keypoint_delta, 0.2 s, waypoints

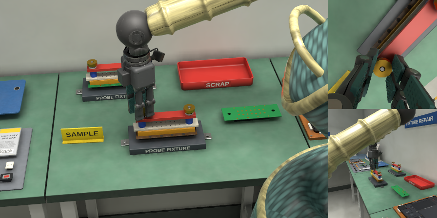R -82 849 1106, 1 100 1, 49 0 -87, 25. Camera 963, -2 61 79, 100 3 0

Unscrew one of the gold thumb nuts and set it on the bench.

R498500499484501467517500529
